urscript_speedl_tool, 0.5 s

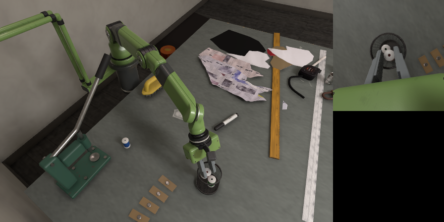R 94 708 311, 22 88 -42, -85 -4 -53, 26. Camera 793, -5 76 64, 100 7 0

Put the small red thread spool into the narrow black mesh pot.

speedl(in_tool([-0.002, -0.001, 0.005, 0.00, 0.00, 0.00]), a=5)
rq_move(153)
